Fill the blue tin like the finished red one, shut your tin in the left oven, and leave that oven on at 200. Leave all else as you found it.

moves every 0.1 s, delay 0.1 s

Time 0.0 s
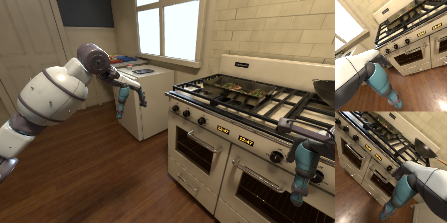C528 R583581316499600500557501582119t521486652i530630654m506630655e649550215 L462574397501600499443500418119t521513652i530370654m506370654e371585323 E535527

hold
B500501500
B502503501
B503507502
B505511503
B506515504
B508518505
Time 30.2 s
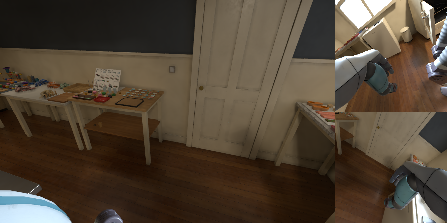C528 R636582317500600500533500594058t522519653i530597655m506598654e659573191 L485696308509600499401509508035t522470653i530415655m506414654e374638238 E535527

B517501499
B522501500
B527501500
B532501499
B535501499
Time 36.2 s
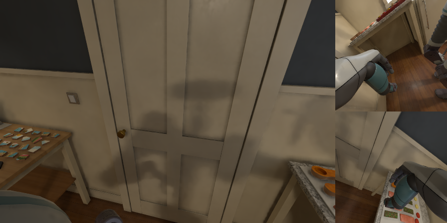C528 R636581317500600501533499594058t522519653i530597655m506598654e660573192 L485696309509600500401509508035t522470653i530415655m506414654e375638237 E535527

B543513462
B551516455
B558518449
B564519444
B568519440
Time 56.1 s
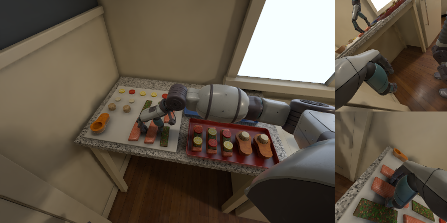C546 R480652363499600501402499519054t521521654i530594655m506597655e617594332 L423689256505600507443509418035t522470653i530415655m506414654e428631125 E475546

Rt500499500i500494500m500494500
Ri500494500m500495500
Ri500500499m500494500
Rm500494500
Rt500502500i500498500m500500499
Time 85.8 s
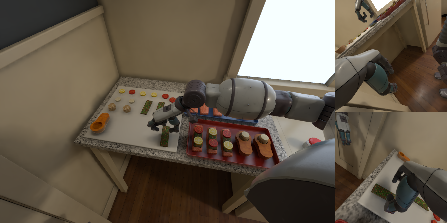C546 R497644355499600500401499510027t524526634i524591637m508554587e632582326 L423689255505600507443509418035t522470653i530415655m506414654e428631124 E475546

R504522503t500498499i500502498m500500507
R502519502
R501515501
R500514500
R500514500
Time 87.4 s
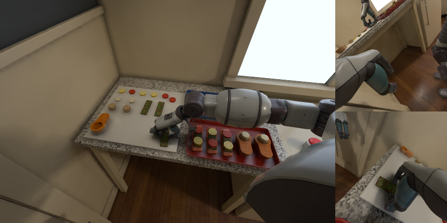C546 R498658356499600500401499513021t524529633i525587635m508554593e632586324 L423689255505600507443509418035t522470653i530415655m506414654e428631125 E475546

Rt500498500i499500500
Rt500499500i500499500m500500498
Rt500500499m500500496
Ri500498500
Rt500501499m500500496
Rt500501500m500500496
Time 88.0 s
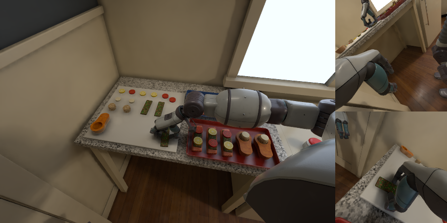C546 R498658356499600500401499513020t524529633i526585634m508554590e632586324 L423689255505600507443509418035t522470653i530415655m506414654e428631125 E475546

hold
R501499500t500501500
R500494500
R500486500t500501500i500498500
R499475501
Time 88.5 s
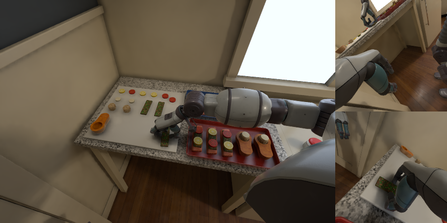C547 R498656356499600500401499513019t524530633i525585635m508554586e632586324 L423689255505600507443509418035t522470653i530415655m506414654e428631124 E475546

R502468503
R508464510t500502500i500497500
R515468521499501499500t500502499
R524481535
R532495546
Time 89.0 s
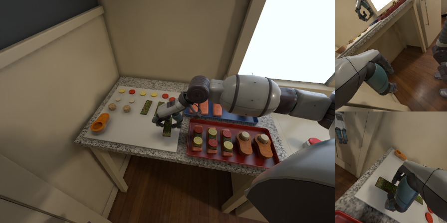C546 R502641362500600500401500513018t524530633i525584635m508554586e635579325 L423689256505600507443509418035t522470653i530415655m506414654e428631125 E475546

R537502552e509485497
R538503553500501500500
R538503553
R537504552
R538503553
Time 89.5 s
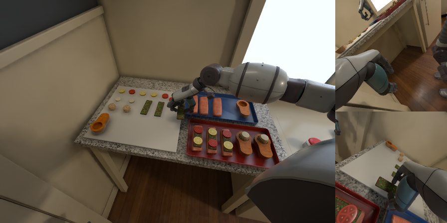C546 R519642388500600499401500514018t524531633i525584636m508554586e638574324 L423689256505600507443509418035t522470653i530415655m506414654e428631125 E475546

R537503552501501500500
R535503550
R531504544500501499500
R524502534500501499500
R516502523
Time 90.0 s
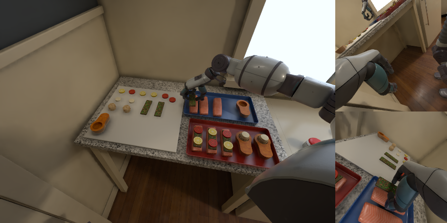C546 R536643412499600499401499515018t524531633i525584636m508554586e635576326 L423689256505600507443509418035t522470653i530415655m506414654e428631124 E475546

R508501511
R503500504
hold
hold
hold
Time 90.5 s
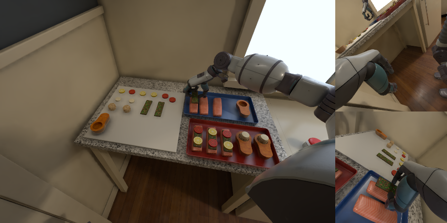C546 R539644417500600500401500516018t524531633i525584636m508554586e633577328 L423689256505600507443509418035t522470653i530415655m506414654e428631125 E475546

hold
R501511499e500500500
R502520499
R502524499
R501518500
R500514500
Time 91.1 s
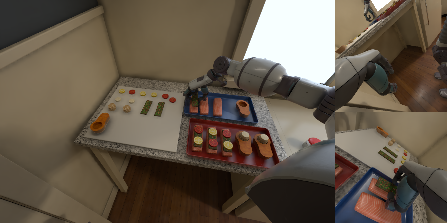C546 R540650416500600500401500516018t524531633i525584636m508554586e633578328 L423689255505600507443509418035t522470653i530415655m506414654e428631125 E475546

R500511500t500501500
R500508499i500499500
R500504500t500499500i500501500
hold
R500501500t500499500i500501500
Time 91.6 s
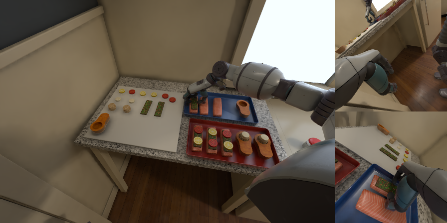C546 R540655416500600500401500516019t524530634i525585636m508554586e632580327 L423689256505600507443509418035t522470653i530415655m506414654e428631125 E475546

Rt500499500i500502500
Rt500496500i499504500
Rt500496500i499505500
R499500500t500498500
Ri499505500
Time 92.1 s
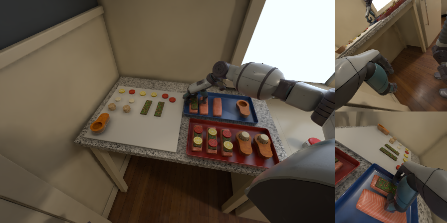C546 R540655416500600500401500516024t524526633i525586635m508554586e632580327 L423689256505600507443509418035t522470653i530415655m506414654e428631125 E475546

Rt500499500i499507500m500500503
Ri499507500m500500505
Rm500500505
R499498500m500500504
R500490500
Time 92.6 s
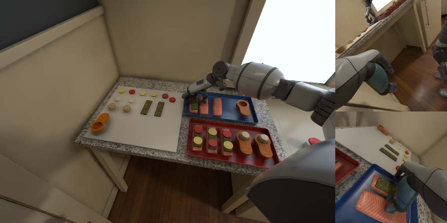C546 R540655416499600500401499516028t524525634i524593635m508554590e632580327 L423689256505600507443509418035t522470653i530415655m506414654e428631125 E475546

R499479500i500500501
R497468500i500497500
R488467498t500499500i500498500
R471476494
R454489490e485503513
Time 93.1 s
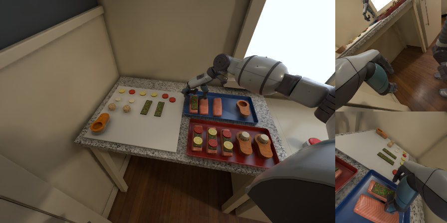C546 R538644416500600500401500516028t524525634i524593635m508554592e633577328 L423689256505600507443509418035t522470653i530415655m506414654e428631125 E475546

R443500488
R439503488
R437506487
R439505487
R442504488e469513516
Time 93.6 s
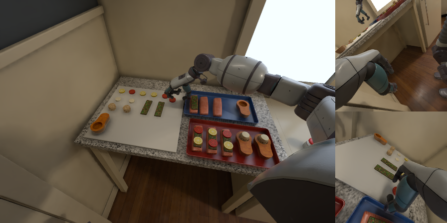C547 R512643410500600500401500516029t524524634i524593635m508554592e622582335 L423689255505600507443508418035t522470653i530415655m506414654e428631124 E475546

R449504490
R461504492
R474503494
R488501497
hold
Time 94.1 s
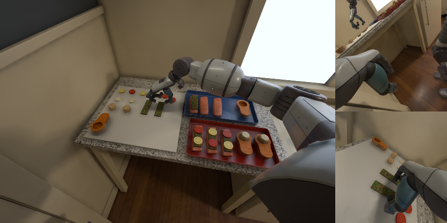C547 R489644405500600500401501515029t524524634i524593635m508554592e609588341 L423689256505600507443509418035t522470653i530415655m506414654e428631125 E475546

hold
hold
R500500500500501500500
R500500500
R501504500
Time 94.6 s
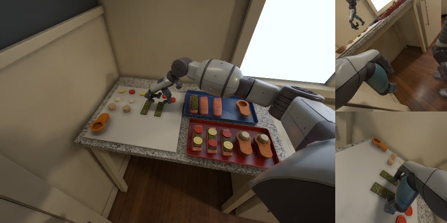C546 R488644405500600500401500516029t524524634i524593635m508554592e608588342 L423689256505600507443509418035t522470653i530415655m506414654e428631125 E475546

R501513500
R501521499500501500500
R500523499
R500520500
R500516500
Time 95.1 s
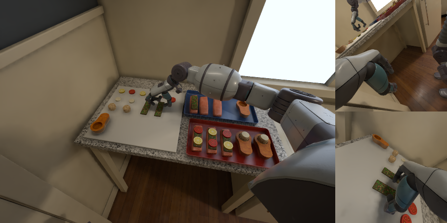C546 R488651405500600500402500517029t524524634i524593635m508554592e608590341 L423689256505600507443509418035t522470653i530415655m506414654e428631125 E475546

R500514499
R500511500
R500510500
hold
hold
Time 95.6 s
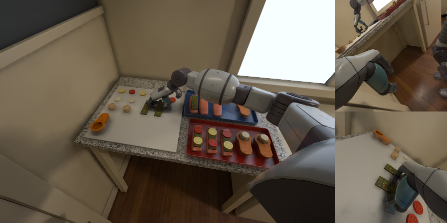C546 R488658405500600500402500517029t524524634i524592635m508554592e607593340 L423689256505600507443509418035t522470653i530415655m506414654e428631125 E475546

Ri500500501
Rt500504500i500496501
hold
Ri501495501
Rt500504499i501495500
Ri501495500
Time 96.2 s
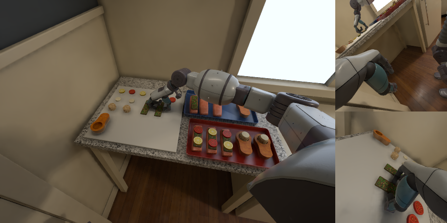C546 R488658405500600500402500517023t524527634i525588635m508554592e607593340 L423689256505600507443509418035t522470653i530415655m506414654e428631125 E475546

Rt500503500i500495500
Rt500498500i499500500
Rt500499500i500499500m500500498
Rm500500496
Rt500502500
Rm500500496
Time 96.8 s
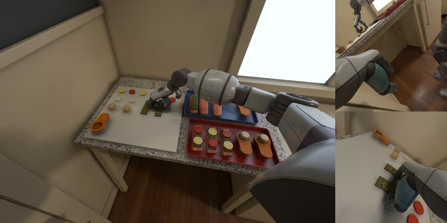C546 R488658405500600500402500517020t524528633i525584635m508554590e607593340 L423689256505600507443509418035t522470653i530415655m506414654e428631125 E475546

Ri500498500
Rt500502499m500500498
R501499499
R501493499m500500499
R500483500e504490503
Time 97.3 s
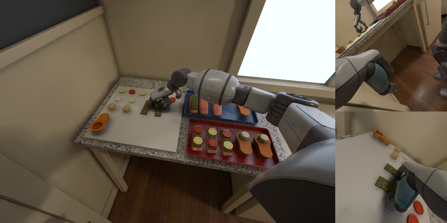C546 R488658405500600500402500517018t524530633i525584635m508554586e607593340 L423689256505600507443509418035t522470653i530415655m506414654e428631125 E475546

R500471501
R505464501
R519465502
R536472505
R553486507
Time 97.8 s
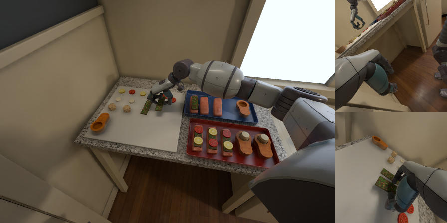C546 R491644405500600500402500517018t524531633i525585635m508554586e611587340 L423689256505600507443509418035t522470653i530415655m506414654e429631124 E475546

R564498508
R569504509
R569504509e537480477
R569504509e534479478
R567504509500501500500e530480479
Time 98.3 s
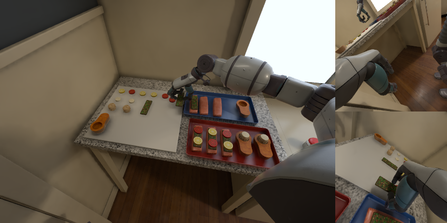C547 R521642409500600500402500517018t524531633i525585635m508554586e629579331 L423689256505600507443509418035t522470653i530415655m506414654e428631124 E475546

R564504508
R558503507
R546502506
R530503504499500499500
R514501503
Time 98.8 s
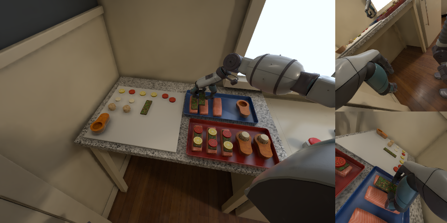C546 R551643413499600500402499518018t524531633i525585635m508554586e641570322 L423689256505600507443509418035t522470653i530415655m506414654e428631125 E475546

hold
hold
hold
R500511499
R500521498
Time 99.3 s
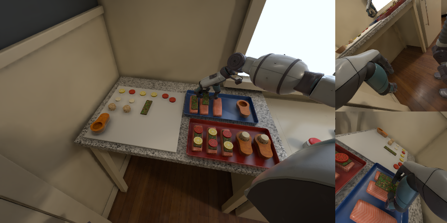C546 R555644414500600500402500518018t524531633i525585635m508554586e642570321 L423689256505600507443509418035t522470653i530415655m506414654e428631124 E475546

R500525498
R501517500
R501513500
R500512499
R499508499t499500500i500499500
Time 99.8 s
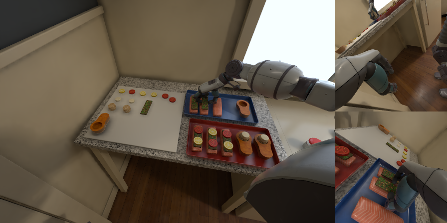C547 R555653413500600500402500518018t524531633i525585635m508554586e641573321 L423689256505600507443509418035t522470653i530415655m506414654e428631124 E475546

R500504500t500499500i500501500
hold
Rt501499500i500502500
Rt500499500
Rt500497500i499504500
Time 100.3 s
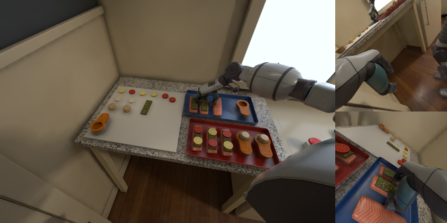C546 R555655413499600500402500518020t524530633i525585635m508554586e640574321 L423689256505600507443509418035t522470653i530415655m506414654e428631125 E475546

Rt500498500
Rt500498500i499505501
Rt500498500i499505501
hold
hold
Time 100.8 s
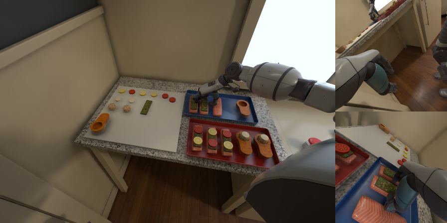C546 R555655413499600500402499518025t524526633i525590635m508554586e641574321 L423689256505600507443509418035t522470653i530415655m506414654e428631125 E475546

R499496500
R499487500
R497474500m500500501
R493464500i500499500m500500504e503485502
R480467499t500498500i500500499m500500505
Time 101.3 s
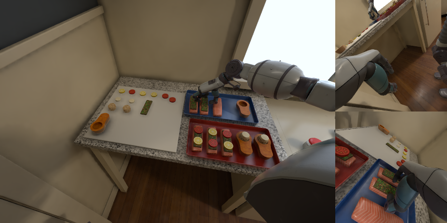C547 R555652413500600500402500518027t524525633i524592635m508554586e641572320 L423689255505600507443509418035t522470653i530415655m506414654e428631124 E475546

R462480498m500500505
R444495497i500501500
R435501498500501500500m500500502
R431502498
R431503496500501500500e466519524
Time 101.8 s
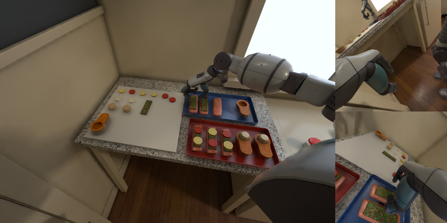C546 R538641412500600500402500518029t524524633i524592635m508554592e634575327 L423689256505600507443509418035t522470653i530415655m506414654e428631125 E475546

R431503496500501500500e464517524
R432504496e461517523
R431504497501501501500e458518522
R431504497501501501500e456517521
R433504496
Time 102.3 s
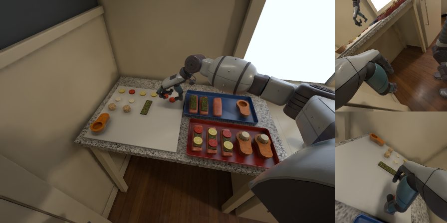C546 R500643410500600499402500520029t524524633i524593635m508554592e615584339 L423689256505600507443509418035t522470653i530415655m506414654e428631125 E475546

R436503496501501500500
R445502497501502500500
R457502497
R474501499
hold
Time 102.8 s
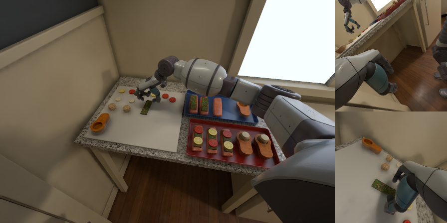C546 R471644408501600500403501523029t524524633i524593635m508554592e594591347 L423689255505600507443509418035t522470653i530415655m506414654e429631124 E475546

hold
R501500499
hold
R499502500
R501510500
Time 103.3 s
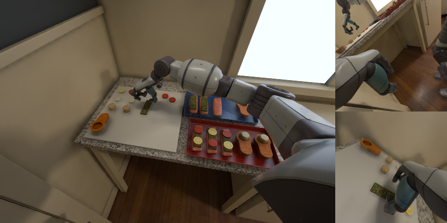C546 R468644408500600500403500523029t524524633i524593635m508554592e591591348 L423689256505600507443509418035t522470653i530415655m506414654e428631124 E475546

R502519500
R503524499
R502521499500499500500e500505497
R501517500e500503498
R501514500
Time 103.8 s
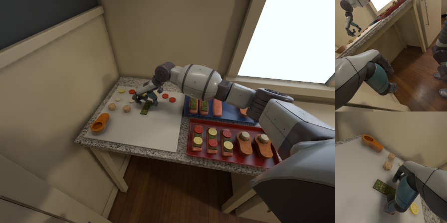C547 R469652408500600500402500522029t524524633i524593635m508554592e591594346 L423689255505600507443509418035t522470653i530415655m506414654e428631124 E475546

R500513499
R501510500
R500506500
hold
hold
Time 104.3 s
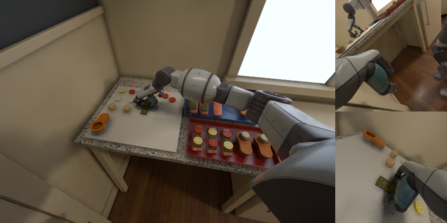C546 R469658408500600500402500522029t524524633i525592635m508554592e591596346 L423689256505600507443509418035t522470653i530415655m506414654e428631125 E475546

Rt500502500i500499500
R501502500t500505501i501495501
hold
Rt500504500
Rt500503500i500496501
Rt500503500i500495501
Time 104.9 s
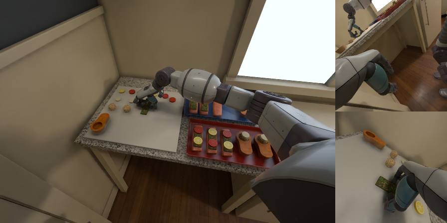C546 R469658408500600500402500522022t524528634i525588635m508554592e591596346 L423689256505600507443509418035t522470653i530415655m506414654e428631125 E475546

hold
Rt500499499i500499500
Rt500500499m500500497
Rt500502499i500498499m500500496
Rm500500496
Rm500500497
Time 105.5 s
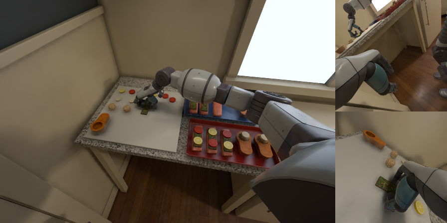C546 R469658408500600500402500522019t524530633i525585635m508554590e591596346 L423689256505600507443509418035t522470653i530415655m506414654e428631125 E475546

Rm500500497
hold
R501498500
R501492500
R500481501
R499470501
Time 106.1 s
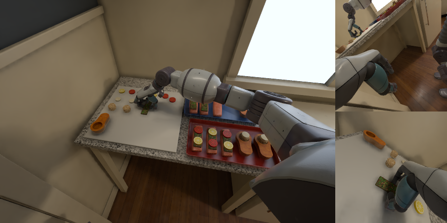C546 R469657408500600500402500522018t524531633i525585635m508554586e591596346 L423689255505600507443509418035t522470653i530415655m506414654e428631124 E475546

R506464500
R520465499
R537473500
R553487501e542484487
R563499501499499500500e547485482
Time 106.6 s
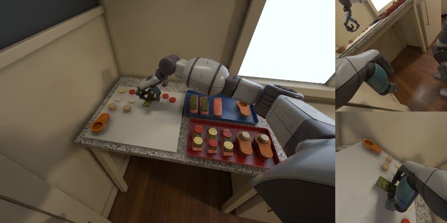C546 R476641408500600501402500522018t524531633i525585635m508554586e599589346 L423689256505600507443509418035t522470653i530415655m506414654e429631125 E475546

R567502502e548485479
R568503501499499500500e546485477
R568503501e544483475
R568502501e541482475
R568502501499499500500e538481475
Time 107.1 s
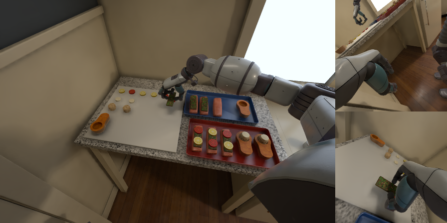C547 R509641409500600500402500520018t524531633i525585635m508554586e622581335 L423689255505600507443509418035t522470653i530415655m506414654e428631124 E475546

R568504500e536480475
R568502502
R568502502500499499500
R567503501
R565502501
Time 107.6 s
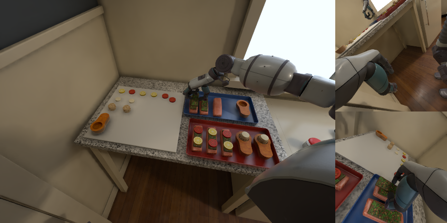C546 R542643410500600500402500519018t524531633i525585635m508554586e640571323 L423689256505600507443509418035t522470653i530415655m506414654e428631124 E475546

R563503501
R554502501499499500500
R541502500
R526501500
hold
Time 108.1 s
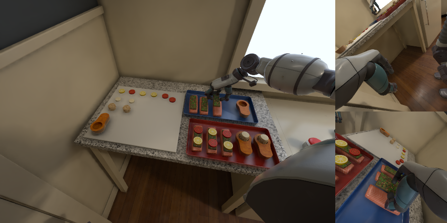C546 R571644410499600500402499518018t524531633i525585635m508554586e649562314 L423689256505600507443509418035t522470653i530415655m506414654e428631125 E475546

hold
hold
hold
R502511501500503500500
R503521501500506500500
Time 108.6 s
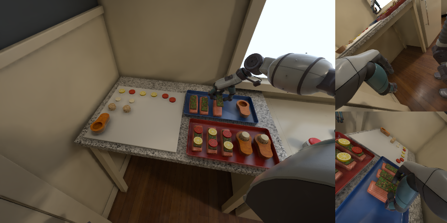C546 R574644410500600500402500518018t524531633i525585635m508554586e650562313 L423689256505600507443509418035t522470653i530415655m506414654e428631124 E475546

R503524501500506500500
R501517501501504500500
R500514500
R500512499
R500508500i500499500
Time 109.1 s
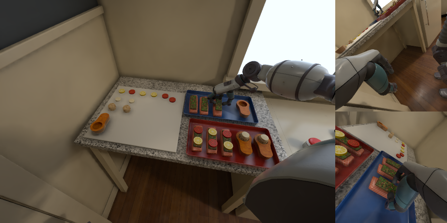C547 R575653411500600500403500525018t524531633i525585635m508554586e650564313 L423689256505600507443509418035t522470653i530415655m506414654e428631124 E475546

R500504500t500499500i500501500
hold
Rt500498500i500501500
R500500500i500501500
Rt500497500i500503500
